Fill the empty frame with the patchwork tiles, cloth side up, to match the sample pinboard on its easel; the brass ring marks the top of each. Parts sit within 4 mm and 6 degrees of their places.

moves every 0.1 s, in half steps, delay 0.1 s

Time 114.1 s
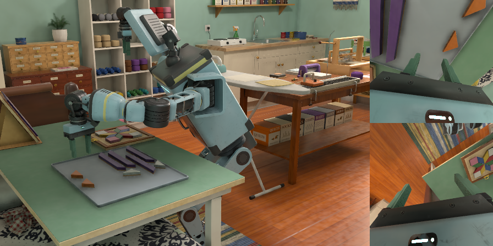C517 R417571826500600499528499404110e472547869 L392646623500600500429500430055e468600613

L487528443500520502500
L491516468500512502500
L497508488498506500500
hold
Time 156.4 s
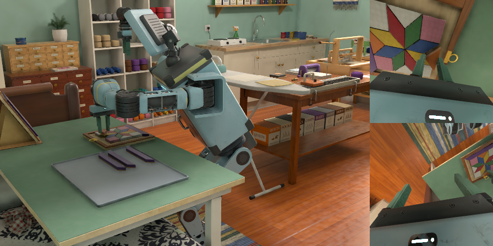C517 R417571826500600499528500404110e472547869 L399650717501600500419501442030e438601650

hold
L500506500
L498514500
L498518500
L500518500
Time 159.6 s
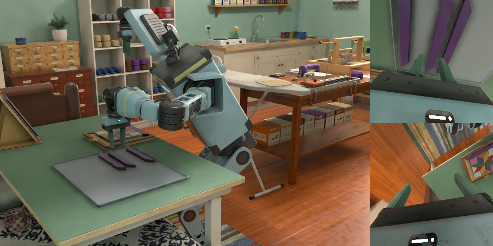C517 R417570825500600499528499404110e472547869 L424649654500600501419500442039e484601605

L507510480
hold
L500500500
hold
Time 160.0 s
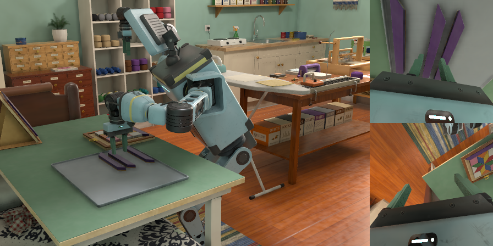C517 R417571826500600499528499404110e472547869 L427652649500600501419500442039e489602604

L500502500500500500494
L500516500
L500530500
L500530500
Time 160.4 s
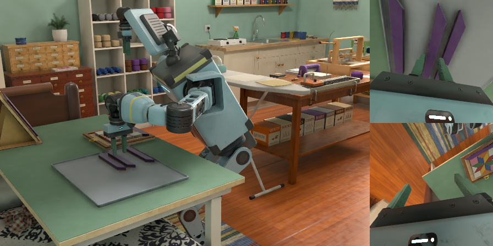C517 R417571826500600499528499404110e472547869 L427654649500600501419500442033e489603604

L500524500
L500514500
hold
hold
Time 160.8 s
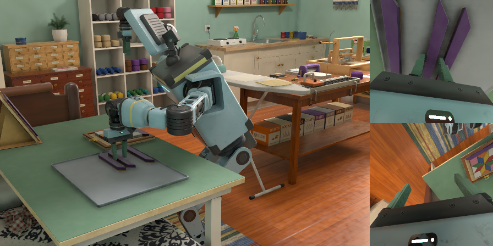C517 R417571826500600499528500404110e472547869 L427658649500600501419500442033e490605604

hold
L500500500500500500487
hold
hold
hold
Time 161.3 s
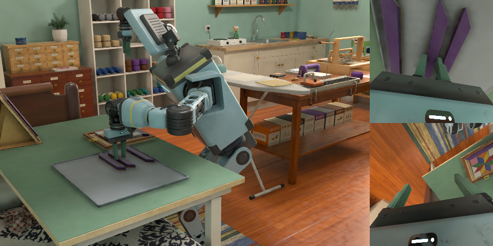C517 R417571826500600499528500404110e472547869 L427658649500600501419500442023e490605604

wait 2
L500490500
L500472500
L500464508500506500500
L501468522500518500500
L502466544500534500500
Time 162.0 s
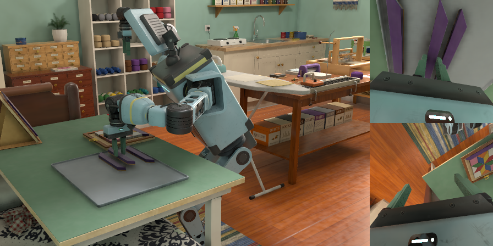C517 R417570825500600499528500404110e472547869 L427654649500600501418500443023e489603604

L503456562500550500500e457478516
L505458574500560500500e451478520
L506476578500564500500e447490524
L504494578500564500500e443496529
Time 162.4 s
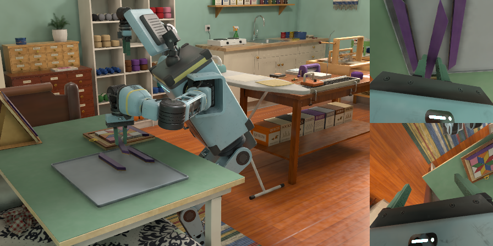C517 R417570826500600499528500404110e472547869 L427645661500600500403500474023e481600607

L504500578500564498500
L504500580500564500500
L506502578500562500500
L504502578502562500500
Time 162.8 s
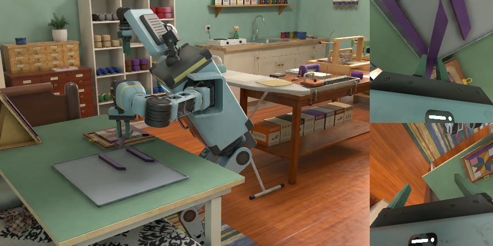C517 R417570825500600499528500404110e472547869 L428645679500600500403500522023e468599613

L504506578502564500500
L505514574500560500500e446506550
L505522568500554500500e452506550
L503524556500544500500e462508540
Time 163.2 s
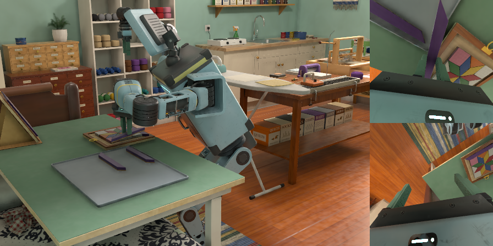C517 R417571825500600499528500404110e472547869 L429646695500600500423500564023e456601623

L502518538502532500500
L501510520502518500500
L500502508
hold
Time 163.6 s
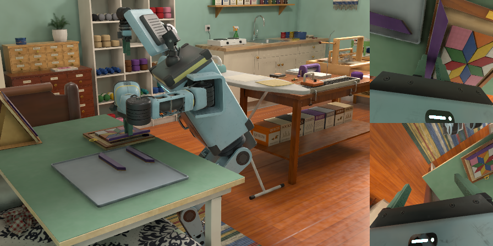C517 R417571826500600499528500404110e472547869 L430650704500600501442500581023e450602630

L500500500
hold
L496502504
L490504510
L487508511
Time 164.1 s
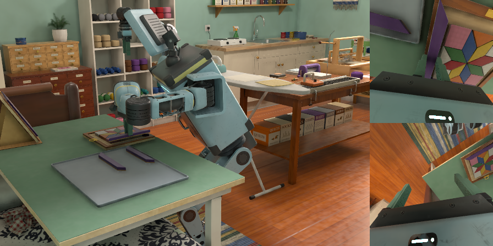C517 R417570825500600499528500404110e472547869 L430650705500600501442500581023e450603630

L494510506
L498510502
L500512500
L500510502
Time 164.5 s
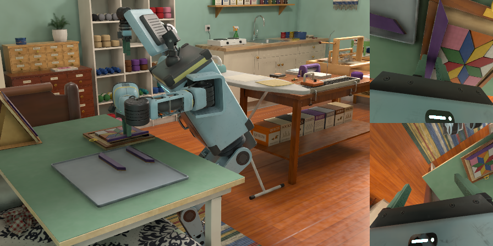C517 R417571826500600499528500404110e472547869 L428652706500600501442500581023e449604632

L502506506500502498500
L504504506
L502506502502500498500
L500506500
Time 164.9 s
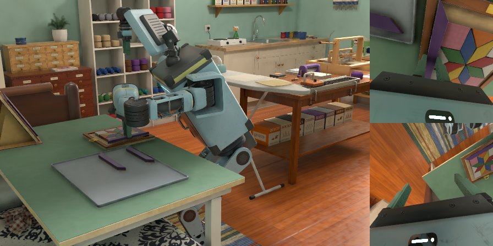C517 R417571826500600499528499404110e472547869 L428654707501600501442500582023e448605632

L496504498
hold
L498504498498500502500
L500504500498500504500
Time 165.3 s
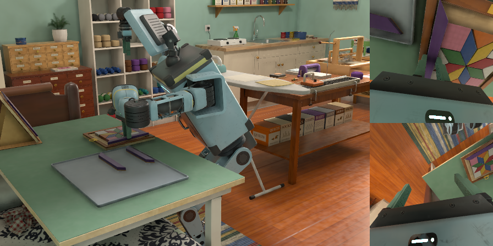C517 R417571825500600499528499404110e472547869 L428655707502600502442500582023e448606632

L500502500498500502500
hold
hold
L500500500500500500514
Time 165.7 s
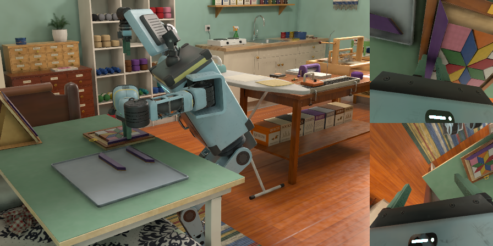C517 R417571826500600499528499404110e472547869 L428655707500600500442500582023e448606632

hold
hold
hold
L500498500
